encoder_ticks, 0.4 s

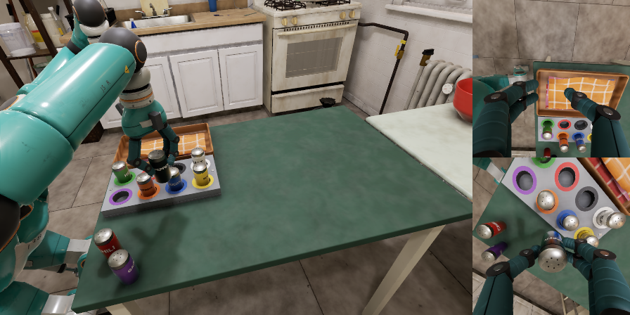R joints 150 57 -81 91 116 -100 24, 513 -76 149, -1 0 -100, 71 71 -1, 30, tips 0 -23 145, 12 24 146, -12 23 146. L joints 145 98 -65 120 -53 113 64, 383 282 179, 0 0 -100, 100 1 0, 40, tips 0 29 145, 12 -28 147, -12 -28 146. Torso joints 222. Base. Camera 621 -524 480, 12 78 -61, 98 -20 -6
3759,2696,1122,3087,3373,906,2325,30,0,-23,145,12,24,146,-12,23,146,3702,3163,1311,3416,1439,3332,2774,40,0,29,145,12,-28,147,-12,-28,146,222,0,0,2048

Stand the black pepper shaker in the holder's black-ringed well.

3762,2578,1129,2996,3361,911,2351,15,0,-11,141,12,13,143,-12,12,144,3702,3163,1311,3416,1440,3332,2774,40,0,29,146,12,-28,147,-12,-28,147,222,0,0,2048
